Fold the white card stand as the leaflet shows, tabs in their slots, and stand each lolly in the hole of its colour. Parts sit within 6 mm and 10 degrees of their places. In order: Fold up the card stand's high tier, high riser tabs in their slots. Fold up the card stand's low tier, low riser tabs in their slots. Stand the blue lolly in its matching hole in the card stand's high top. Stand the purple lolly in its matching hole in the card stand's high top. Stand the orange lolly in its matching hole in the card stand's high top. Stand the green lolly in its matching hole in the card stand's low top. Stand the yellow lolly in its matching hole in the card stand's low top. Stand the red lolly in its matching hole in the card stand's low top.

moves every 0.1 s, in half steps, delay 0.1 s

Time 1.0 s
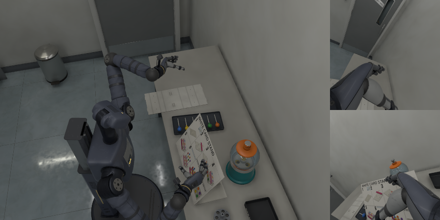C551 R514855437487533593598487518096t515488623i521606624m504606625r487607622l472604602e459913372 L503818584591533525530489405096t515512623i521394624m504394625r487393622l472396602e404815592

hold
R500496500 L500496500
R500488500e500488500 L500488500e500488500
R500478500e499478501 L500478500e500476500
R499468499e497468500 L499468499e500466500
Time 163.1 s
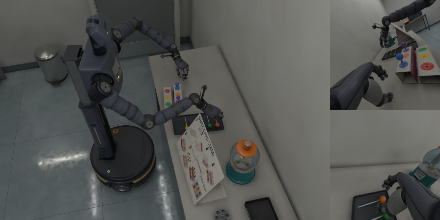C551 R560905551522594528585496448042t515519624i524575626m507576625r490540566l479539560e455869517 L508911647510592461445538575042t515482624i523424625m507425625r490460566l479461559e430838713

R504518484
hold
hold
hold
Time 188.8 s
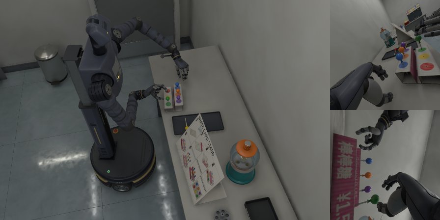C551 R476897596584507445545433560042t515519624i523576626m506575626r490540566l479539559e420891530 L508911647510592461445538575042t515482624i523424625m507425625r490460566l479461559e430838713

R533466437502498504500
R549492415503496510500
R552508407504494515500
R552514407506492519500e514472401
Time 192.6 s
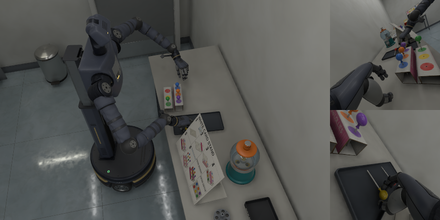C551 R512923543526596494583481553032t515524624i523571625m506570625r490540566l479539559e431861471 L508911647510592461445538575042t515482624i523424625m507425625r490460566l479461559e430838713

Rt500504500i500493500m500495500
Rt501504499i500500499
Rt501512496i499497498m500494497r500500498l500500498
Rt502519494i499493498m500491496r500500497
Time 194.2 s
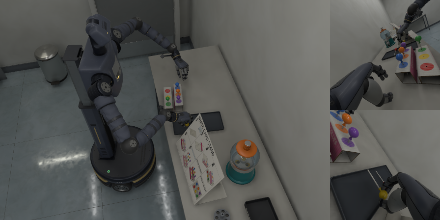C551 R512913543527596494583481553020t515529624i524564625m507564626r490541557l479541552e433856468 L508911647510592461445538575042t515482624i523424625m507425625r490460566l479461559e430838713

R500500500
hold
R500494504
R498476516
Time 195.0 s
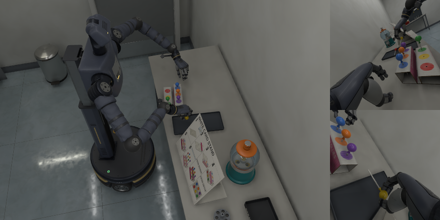C551 R512903550528596493581480555020t515529624i524564625m506564626r490542556l478542551e437854470 L508911647510592461445537575042t515482624i523424625m507425625r490460566l479461559e430838713

R488428575489486489500
R486436579485482486500e553492546
R482444579482478484500e555488548
R480456572482476482500e547490547
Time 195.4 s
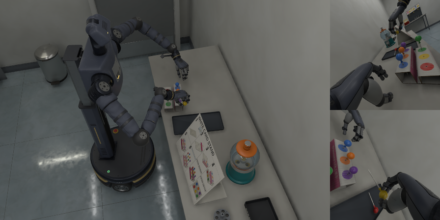C551 R509885568539591488571478567020t515529624i524564625m506564626r490542556l478542551e447853479 L508911647510592461445537575042t515482624i523424625m507425625r490460566l479461559e430838713

R479468564482476482500
R480478556482476482500
R481488550482476482500
R481494544482476482500
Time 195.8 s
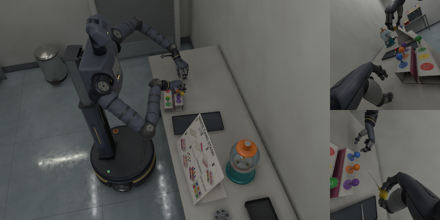C551 R505879581554583484555480581020t515529624i524564625m506564626r490542556l478542551e456852489 L508911647510592461445538575042t515482624i523424625m507425625r490460566l479461559e430838713

R481500542482476482500
R482506538482474484500
R480508534480474484500
R481510530482474484500
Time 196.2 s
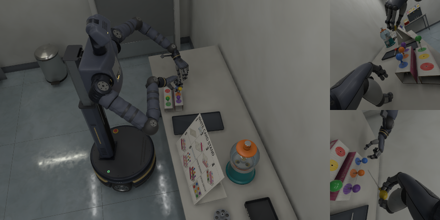C551 R502878589566574484539486591020t515529624i524564625m506564626r490542556l478542551e460851495 L508911647510592461445538575042t515482624i523424625m507425625r490460566l479461559e430838713

R481514528482474484500
R481516526482474484500e512488515
R481516524482474484500
R482520522482474484500
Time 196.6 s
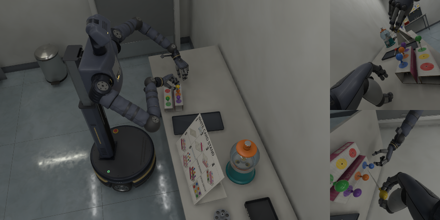C551 R498881596577562488518496598020t515529624i524564625m506564626r490542556l478542551e463850498 L508911647510592461445538575042t515482624i523424625m507425625r490460566l479461559e430838713

R480522520482474484500
R478524516481474486500
R479530510483476486500
R480538500487480489500
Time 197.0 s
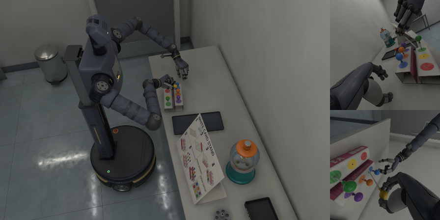C551 R494886601587550497497511599020t515529624i524564625m506564626r490542556l478542551e464848500 L508911647510592461445538575042t515482624i523424625m507425625r490460566l479461559e430838713

R483546490491488493500
R491544491496494498500t500514496r500501499
R498536496e492512499
R500520500500500500500
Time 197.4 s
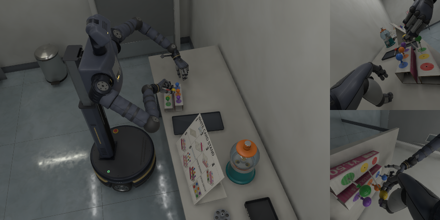C551 R491895600589546502490517598020t515529624i524564625m506564626r490543556l478542551e462851499 L508911647510592461445538575042t515482624i523424625m507425625r490460566l479461559e430838713

hold
hold
hold
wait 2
R500504500
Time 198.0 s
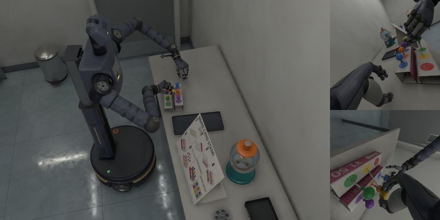C551 R491897600589546501490517598020t514529624i523564625m506564626r490543556l478542551e462852499 L508911647510592461445538575042t515482624i523424625m507425625r490460566l479461559e430838713

R500506500502502498500
R498508500
R498506500
R498506500
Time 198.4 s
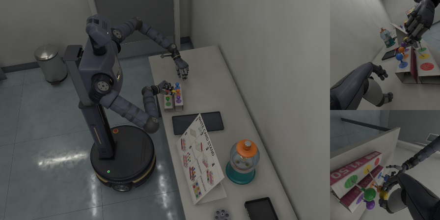C551 R491898600589545501491516598020t514529624i523564625m506564626r490543556l478542551e461854499 L508911647510592461445538575042t515482624i523424625m507425625r490460566l479461559e430838713

R498504502496500496500
R491500505491500487500
R485498510488500481500
R481498512484500476500
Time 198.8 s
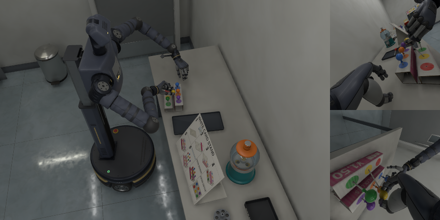C551 R491898601591542500491518598020t515529624i523564625m506564626r490543556l478542551e461855501 L508911647510592461445537575042t515482624i523424625m507425625r490460566l479461559e430838713

R478498514483500474500
R476500516483500474500
R474500515483500474500t501516496m500490496e501516544
R474502515481500472500t501518494i499493498e501514546
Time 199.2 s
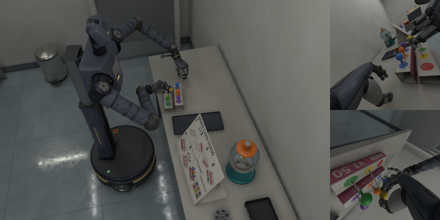C551 R486897604597523496496532595020t514529624i523563625m506564626r490543556l478542551e461859509 L508911647510592461445538575042t515482624i523424625m507425625r490460566l479461559e430838713

R476502516483500474500t501516496i499494499
R485502508490500485500t501514496m500491496
R496500502
hold
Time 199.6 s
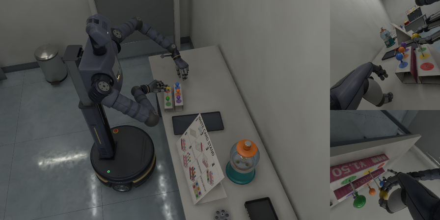C551 R481897607600506495502543590020t515529624i523564625m506564626r490543556l478542551e460862517 L508911647510592461445538575042t515482624i523424625m507425625r490460566l479461559e430838713

hold
hold
R498520502498500498500t500512497i500495499m500492497e484520498
R494540503497500494500t500509498i500497499m500494498e468538499
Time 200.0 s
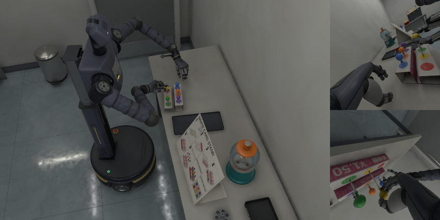C551 R481897607600505494503543590020t515529624i523564625m506564625r490543556l478542551e460862517 L508911647510592461445538575042t515482624i523424625m507425625r490460566l479461559e430838713

R494540503t500507498i500498499m500495498e472532501
R496528502t500506498r500500501l500500501
R498514500t500505499i500499500m500496498r500499502l501499502
R500504500t500505499r500499503
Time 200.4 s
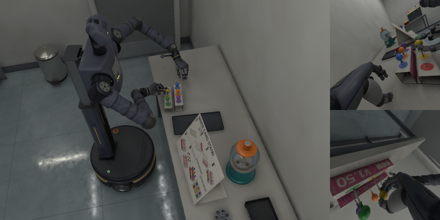C551 R480904607600502494504545589021t514528624i524564625m506564626r490543556l478542551e455868517 L508911647510592461445538575042t515482624i523424625m507425625r490460566l479461559e430838713

Rm500497499l501499502
Rr500500502l500500502
hold
Rt500503500m500498500l501500500
Rt500499500i500501500m500500499r500500499l500500499
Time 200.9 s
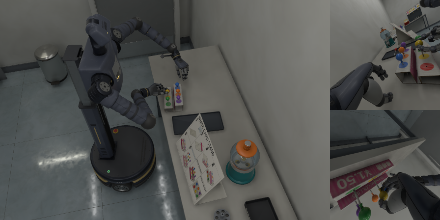C551 R480905607600502494504545589022t514527624i524563625m506564625r490542559l479541554e455868517 L508911647510592461445538575042t515482624i523424625m507425625r490460566l479461559e430838713

Rt500498500i500502500m500502500
Rt500497500i500503500m500503500l500500499
Rt500497500i500504500m500504500
Rt501493500i500510500m500509500r500500502l500500501
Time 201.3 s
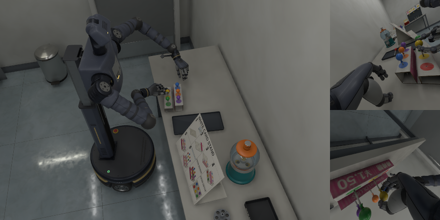C551 R480905607600502494504545589027t514524625i524566625m506566625r490542558l478541553e455868517 L508911647510592461445538575042t515482624i523424625m507425625r490460566l479461559e430838713

Rr500498503
Rm500506500r500497504l501498503
R500500500r500498504l501498503
Rr500500502l501498503
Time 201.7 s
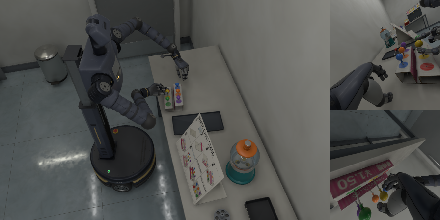C551 R480905607600502494504545589042t514518625i524575625m506575625r490539562l479539555e455868517 L508911647510592461445538575042t515482624i523424625m507425625r490460566l479461559e430838713

Rr500500502l500500502
Rr500500502l500500502
hold
Rr500501501l500500502
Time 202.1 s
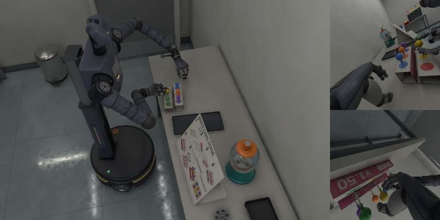C551 R480905607600502494504545589042t514518625i524575625m506575625r491539564l479539557e455868517 L508911647510592461445538575042t515482624i523424625m507425625r490460566l479461559e430838713

Rr500501501
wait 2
R478492502
R460478502e480522500
R460452502e478522496
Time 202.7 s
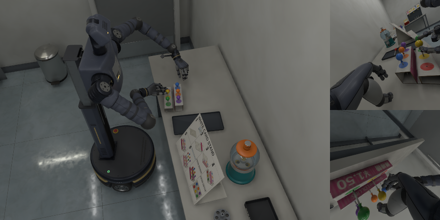C551 R479904607600502494504545589043t514518625i524575625m506575625r491540566l479539559e454869517 L508911647510592461445537575042t515482624i523424625m507425625r490460566l479461559e430838713

R472432497500502500500
R496426483508508501500
R519436470516514502500
R530460465522520502500
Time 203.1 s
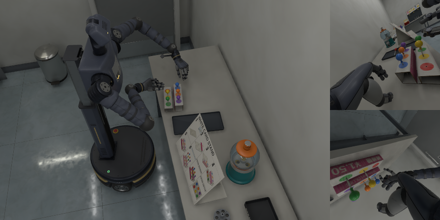C551 R474890605600504491507541591043t514518625i524575625m506575625r491540566l479539559e452871516 L508911647510592461445538575042t515482624i523424625m507425625r490460566l479461559e430838713

R534480467526524503500
R533492469528524503500
R533496473528524503500e489506489
R533498473528524503500e491506493
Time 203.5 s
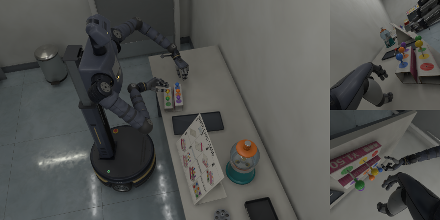C551 R481886597596510475522523595043t514518625i524575625m506575625r491540566l479539559e450872511 L508911647510592461445538575042t515482624i523424625m507425625r490460566l479461559e430838713

R533498475528524503500
R533498475528524503500
R533498477528524503500
R531500477528524503500
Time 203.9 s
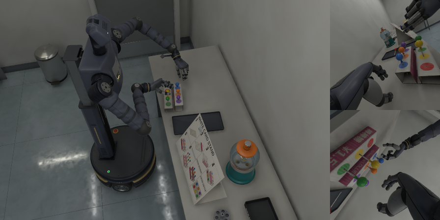C551 R487885592591518462537506593043t514518625i524575625m506575625r491540566l479539559e448874510 L508911647510592461445538575042t515482624i523424625m507425625r490460566l479461559e430838713

R532500479528524503500
R532500479528524503500
R533500477528524503500e496504504
R533500477528524503500
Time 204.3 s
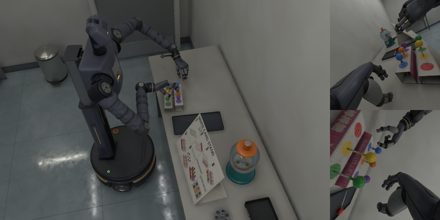C551 R495886586581531450556486582043t514518625i524575625m506575625r491540566l479539559e445876510 L508911647510592461445538575042t515482624i523424625m507425625r490460566l479461559e430838713

R532500479528522503500
R532504479528522505500
R533504477528524505500
R533504477528524503500
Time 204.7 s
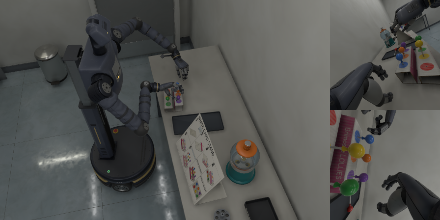C551 R501887582572543446568473568043t514518625i524575625m506575625r491540566l479539559e443878512 L508911647510592461445538575042t515482624i523424625m507425625r490460566l479461559e430838713

R533502477528524503500
R533504477528524503500e505498509
R533504477526524503500e512494505
R533506477526524505500e505498507
